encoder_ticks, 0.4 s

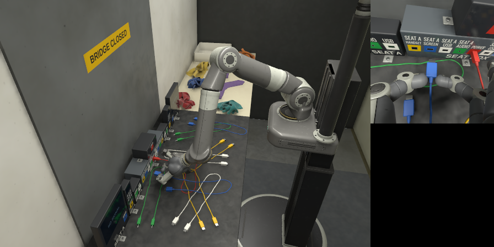R joints -19 56 25 110 -138 60 -148, 634 303 62, 73 -6 -68, 0 -100 8, 13, tips 0 -20 159, 30 108 170, 0 16 161, -30 114 165. Torso joints 868. Camera 225 1206 1047, 24 -78 -58, -96 -27 -3
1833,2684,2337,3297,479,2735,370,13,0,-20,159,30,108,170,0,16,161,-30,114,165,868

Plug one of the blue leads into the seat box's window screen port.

1852,2706,2333,3284,426,2710,415,0,0,-3,149,30,106,170,0,-9,146,-30,104,171,868
